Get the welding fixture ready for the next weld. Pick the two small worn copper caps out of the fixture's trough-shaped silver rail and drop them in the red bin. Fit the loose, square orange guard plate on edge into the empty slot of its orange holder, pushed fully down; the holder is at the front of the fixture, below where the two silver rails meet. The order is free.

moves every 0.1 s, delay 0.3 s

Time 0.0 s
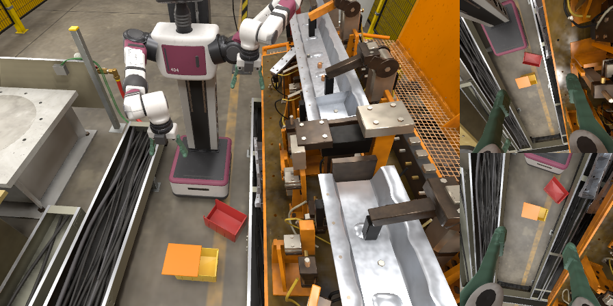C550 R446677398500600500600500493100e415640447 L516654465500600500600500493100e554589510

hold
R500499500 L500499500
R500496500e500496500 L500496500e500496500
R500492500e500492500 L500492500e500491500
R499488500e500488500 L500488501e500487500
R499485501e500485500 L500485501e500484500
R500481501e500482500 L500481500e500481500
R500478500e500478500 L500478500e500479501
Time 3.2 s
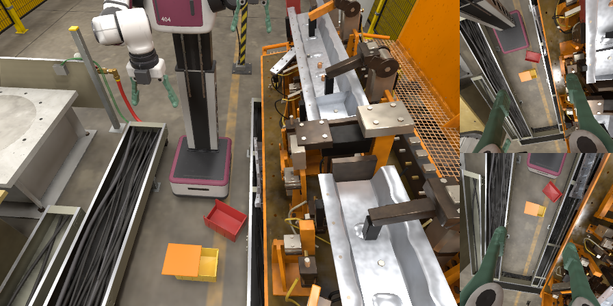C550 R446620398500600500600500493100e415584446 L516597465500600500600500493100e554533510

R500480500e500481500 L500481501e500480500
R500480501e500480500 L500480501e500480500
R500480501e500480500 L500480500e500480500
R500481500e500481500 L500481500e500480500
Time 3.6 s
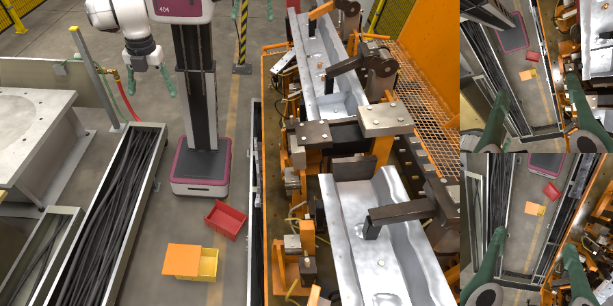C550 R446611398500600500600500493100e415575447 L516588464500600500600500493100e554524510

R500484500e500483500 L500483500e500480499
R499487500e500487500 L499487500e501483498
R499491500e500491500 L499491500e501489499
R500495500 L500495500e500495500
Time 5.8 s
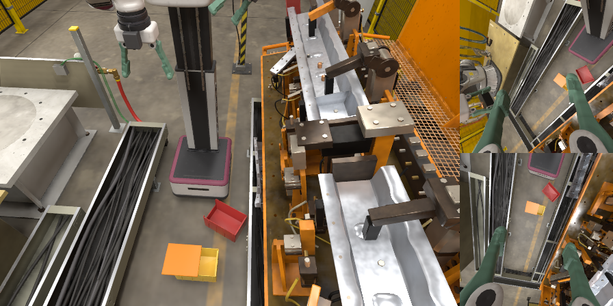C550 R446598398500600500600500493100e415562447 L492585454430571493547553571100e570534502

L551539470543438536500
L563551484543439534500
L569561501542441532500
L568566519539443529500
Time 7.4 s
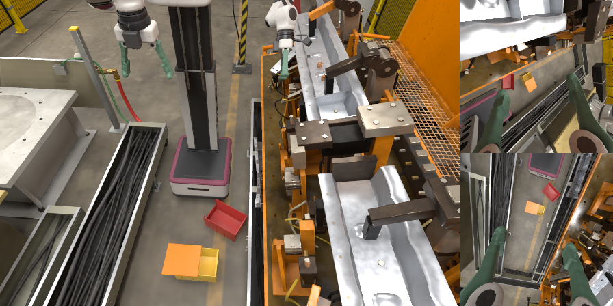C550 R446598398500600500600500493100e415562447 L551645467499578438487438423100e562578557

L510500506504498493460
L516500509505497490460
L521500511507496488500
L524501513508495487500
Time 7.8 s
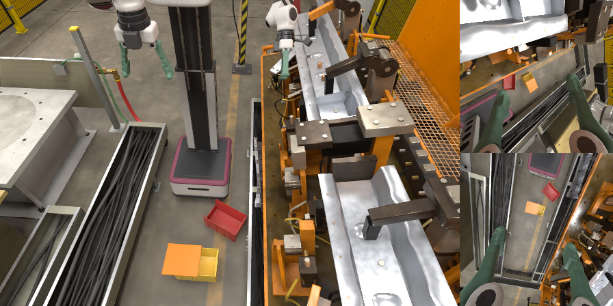C550 R446598398500600500600500493100e415562447 L552645468501579439486440421100e563578557

L525501514508494486460
L525502514509494486460
L526502514510494487466
L527502515510494487500
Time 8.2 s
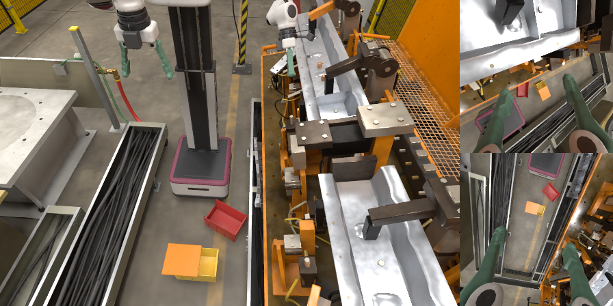C550 R446598398500600500600500493100e415562447 L560645473518584448482451415086e565574555

L527503515511493488500
L528504515511492489500
L528505516512492491500
L527506515512492494500
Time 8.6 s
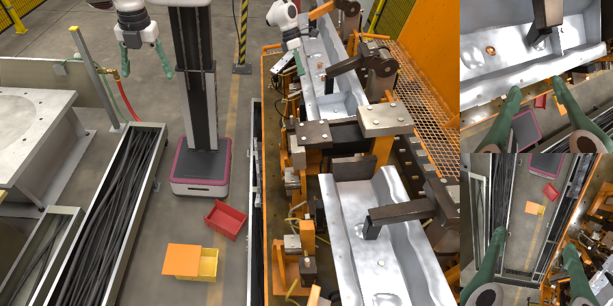C550 R446598398500600500600500493100e415562447 L572646480539585464482469407051e564577555

L525507513512492497500
L519507509510493500500
L512506505506495502500
L505503503503497501500
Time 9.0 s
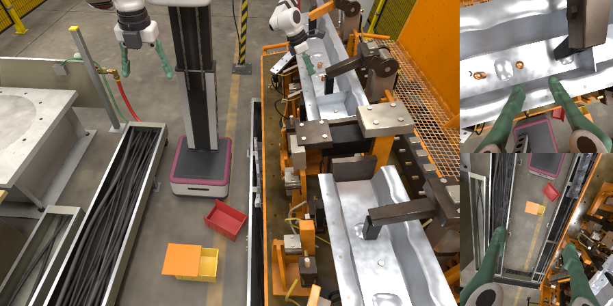C550 R446598398500600500600500493100e415562447 L584649487552584485490488401044e566579551

hold
hold
hold
L509505501500500500495
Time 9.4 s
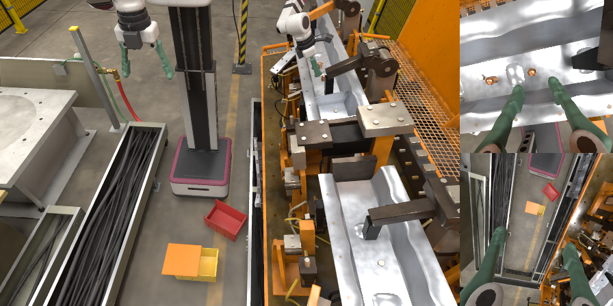C550 R446598398500600500600500493100e415562447 L590652490552586498498499400044e569577546

L518510502
L518513502499500501500
L515514501
L512513500
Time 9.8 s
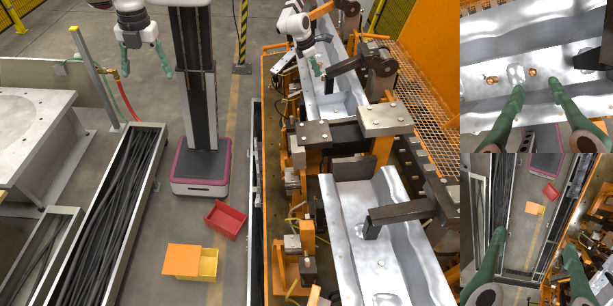C550 R446598398500600500600500493100e415562447 L591652491552585499499499400044e569577546

L508512500500500499461
L503507499
L500502500500500500500
L500500500
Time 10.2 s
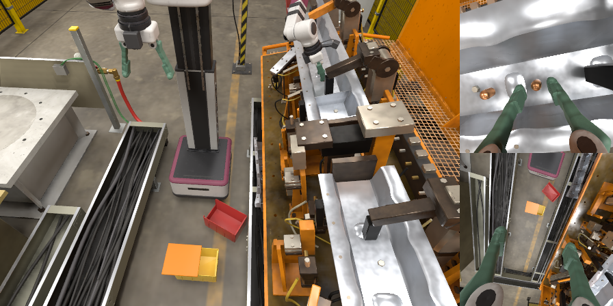C550 R446598398500600500600500493100e415562447 L598658491551586498499499400039e567582547

hold
hold
hold
hold
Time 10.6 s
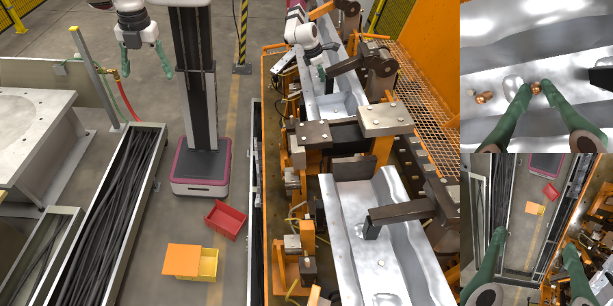C550 R446598398500600500600500493100e415562447 L599660491551586498499499400019e566585547

L499498500
L495489501
R498499499 L488481501
R492496496499501499500 L477479501500496503500
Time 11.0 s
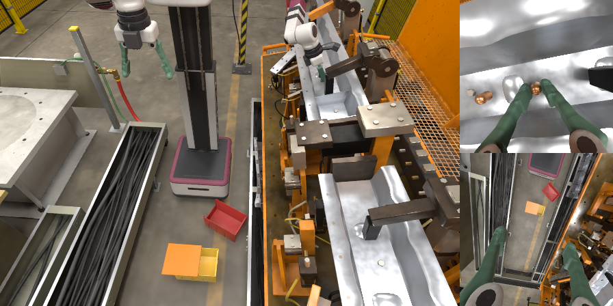C550 R446598398500600500600500493100e415562447 L599660491551586498499499400018e566585547

R485493492498502499500 L467482500500491506500
R480492489497502499500 L460491498500486509500
R479491488496502498500 L457499495500482511500
R480490488497503498500 L457502491499481511500
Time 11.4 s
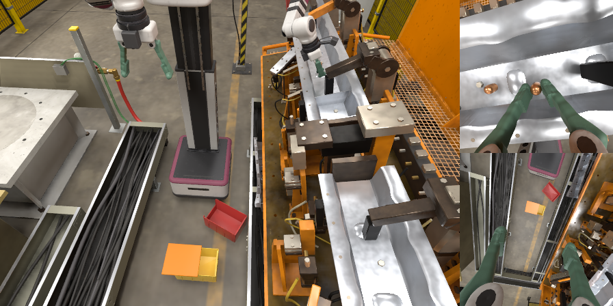C550 R445597397501600500600499492100e414561446 L594654491550587499501498400017e570575545

R480489489497503499500 L459505488497481511500
R480489490496503499500 L463508483496481511500
R480489491496502498500 L466510479495481510500
R479489491496502498500 L467513475494481510500
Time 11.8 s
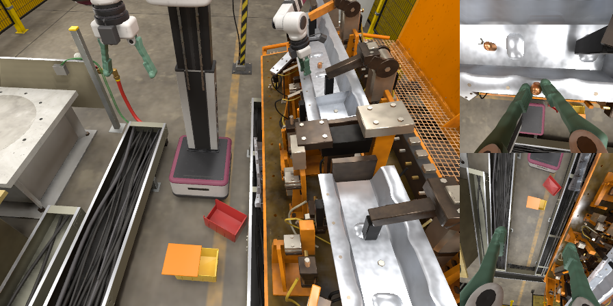C550 R436593392503600495599496488100e408558445 L575652488536593508526498403017e571579540

R478489491497503499500 L468515471493482510500
R478489491497503499500 L467517468494482510500
R479488492496503499500 L465519467494482510500
R479488493496503499500 L463520468495483509500
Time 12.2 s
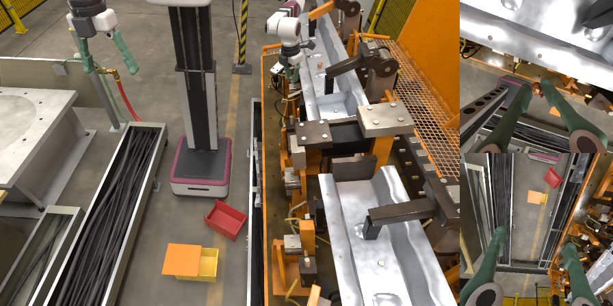C550 R427588387506599489599493485100e402556445 L561656479519598508553496415017e563599535

R478489494496502499500 L461519469497485509500
R480489495497502499500 L459517471498487509500
R483491495497502499500 L457515473499488509500
R490494497 L456514475500490509500
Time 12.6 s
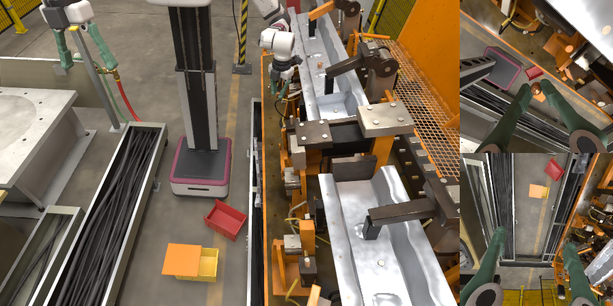C550 R418583383507598484598490481100e396552445 L546665464503600502575499434017e548619524

L454513477500492508500
L453511479501493507500
L452508481502495507500
L453506484503496506500
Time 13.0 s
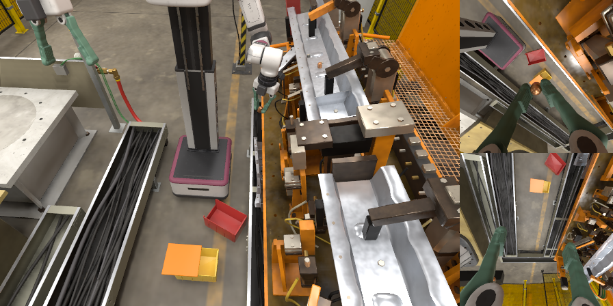C550 R410579381508598479597488479100e392550446 L527672451489599500585510448017e529630511

L455504487503497505500
L463502491502498504500
L473501495501499502500
L486501498501500501500
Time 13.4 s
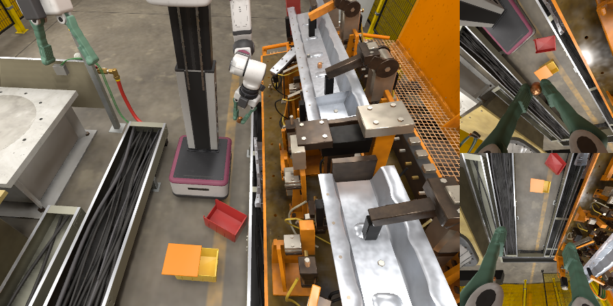C550 R411579381508598479597488479100e392550446 L506676441478598502588520457017e511633500

hold
hold
L501499500
hold
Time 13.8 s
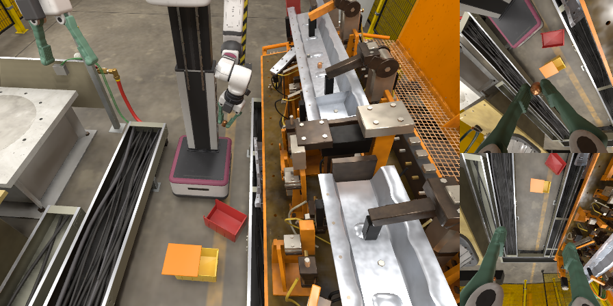C550 R410579381508598479597488479100e392550446 L494677438475597504588525458017e501632496

R499502500 L500501500
R499505500e499505500 L500505500e501506501
R500508500e500509500 L500508500e501510501
R500511500e500512500 L500511500e500513501
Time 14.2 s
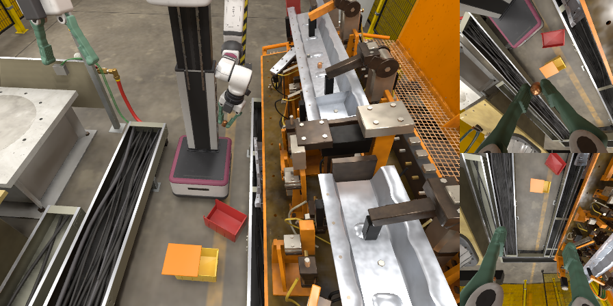C550 R411579381508598479597488479100e392550446 L494677438474597504587525458017e501632496

R500514500e500515500 L500514500e500515500
R500517500e500518500 L500517500e500518500
R500520500e500520500 L500520500e501520501
R500523501e499524500 L500523500e501521501
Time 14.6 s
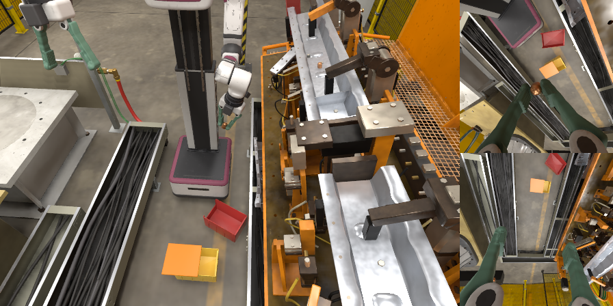C550 R411583381508598479597488479100e392554446 L494681438474597504587525458017e501636496

R500526501e499527500 L500526500e500521501
R500524500e499524500 L500524500e500521501
R500522500e500521500 L500521501e500521501
R500519500e500520500 L500519500e500521501
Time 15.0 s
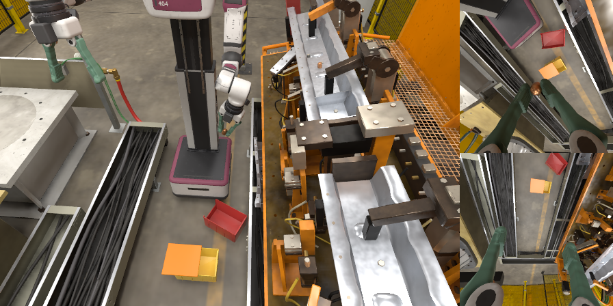C550 R411592381508598479597488479100e392563446 L494690438474597504587525458017e501644496

R500520501e500521500 L500521500e500521500
R500521501e500522500 L500521500e501521501
R500522500e500522500 L500521500e501521501
R500519500e500519500 L500519500e500521501
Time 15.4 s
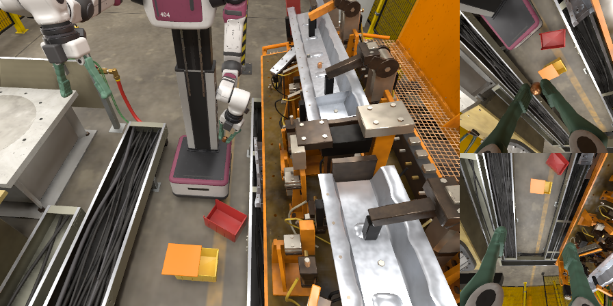C550 R411602381508598479597488479100e392573445 L494700438474597504587525458017e501654496

R500519500e500520500 L500519500e500521501
R500521500e500521500 L500521501e500521501
R500521500e500521500 L500520501e500520501
R500519500e500520500 L500519500e501520500
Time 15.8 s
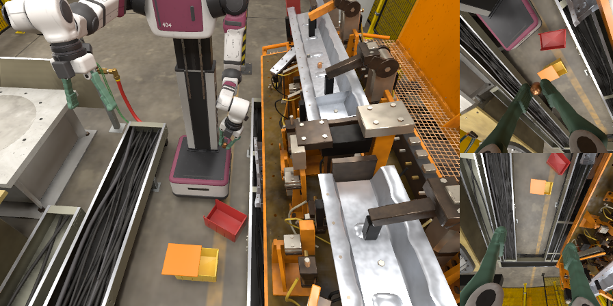C550 R411612381508598479597488479100e392583445 L494710438474597504587525458017e501663496

R500520500e499521500 L500520500e501520500
R500520501e499521500 L500521500e500520500
R500520501e500520500 L500520500e500520501
R500519500e500519500 L500518500e500520500
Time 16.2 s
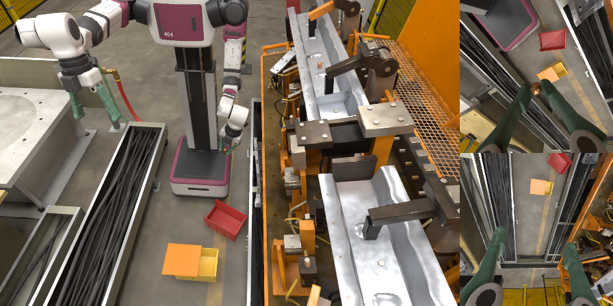C550 R411621381508598479597488479100e392592445 L494719438474597504587525458017e501672496

R500518500e500518500 L500518500e500520500
R500520500e500520500 L500520500e500520500
R500521500e499521500 L500520500e500520501
R500519500e500520500 L500519500e500520501
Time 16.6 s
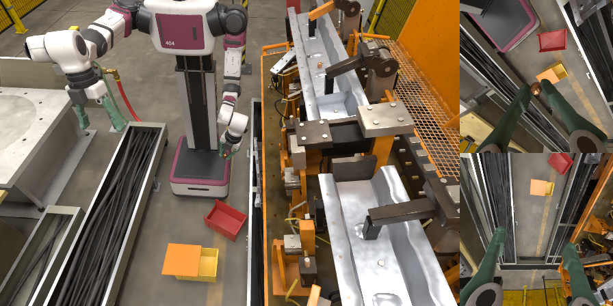C550 R411630381508598479597488479100e392601445 L494728438474597504587525458017e501681496

R500519500e500520500 L500520500e500520501
R500519501e500520500 L500520500e500520501
R500520500e499520500 L500520500e500520501
R500521500e499521500 L500520500e500520501
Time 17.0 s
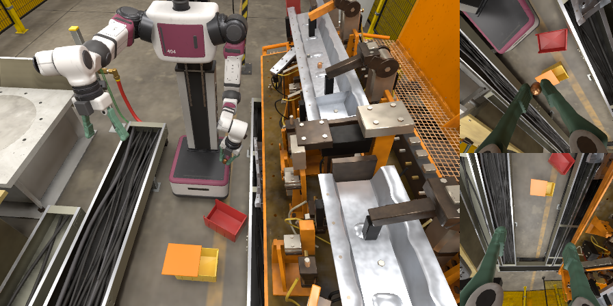C550 R411639381508598479597488479100e392610445 L494737438474597504587525458017e501690496

R500519500e500519500 L500518500e500520501
R500518500e500518500 L500518500e500520501
R500520501e499521500 L500520500e500520501
R500520501e499521500 L500520500e500520501
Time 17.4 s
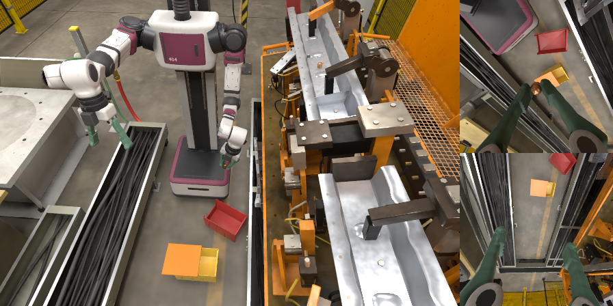C550 R411648381508598479597488479100e392619445 L494746438474597504587525458017e501699496

R500520500e500519500 L500519500e500520501
R500519500e500518500 L500519500e501520501
R500519500e500519500 L500520501e500520501
R500520500e500520500 L500520500e500520501
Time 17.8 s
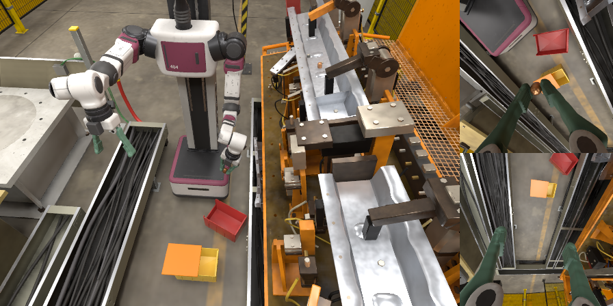C550 R411657381508598479597488479100e392628445 L494755438474597504587525458017e501708496

R500519500e500520500 L500519500e501520500
R500518500e500519500 L500518500e501520500
R500516500e500516500 L500516500e500520500
R500513500e500513500 L500513500e500518500
